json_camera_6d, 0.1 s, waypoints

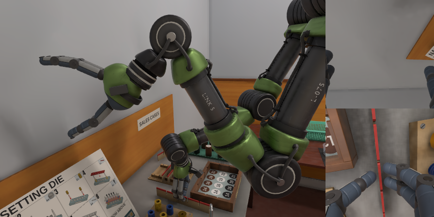R 76 339 839, 2 98 20, -51 18 -84, 9, tips 0 -14 145, 12 13 146, -12 13 146. L -194 -21 419, -98 19 3, 19 94 28, 126, tips 0 75 145, 12 -74 147, -12 -74 147. Base. Camera 604, -6 -96 -28
{"right": {"position": [0.076, 0.339, 0.839], "rotation": [0.859, 0.091, -0.505, -0.512, 0.183, -0.839], "gripper": 0.009, "thumb": [0.000, -0.014, 0.145], "index": [0.012, 0.013, 0.146], "middle": [-0.012, 0.013, 0.146]}, "left": {"position": [-0.194, -0.021, 0.419], "rotation": [-0.027, -0.275, 0.961, 0.187, 0.943, 0.275], "gripper": 0.126, "thumb": [0.000, 0.075, 0.145], "index": [0.012, -0.074, 0.147], "middle": [-0.012, -0.074, 0.147]}, "base": [0.000, 0.000, 0.000]}

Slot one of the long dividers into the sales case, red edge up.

{"right": {"position": [0.077, 0.342, 0.840], "rotation": [0.856, 0.094, -0.508, -0.516, 0.182, -0.837], "gripper": 0.003, "thumb": [0.000, -0.010, 0.145], "index": [0.012, 0.009, 0.146], "middle": [-0.012, 0.009, 0.146]}, "left": {"position": [-0.193, -0.021, 0.418], "rotation": [-0.027, -0.273, 0.962, 0.185, 0.944, 0.273], "gripper": 0.126, "thumb": [0.000, 0.075, 0.145], "index": [0.012, -0.074, 0.147], "middle": [-0.012, -0.074, 0.147]}, "base": [0.000, -0.001, 0.000]}
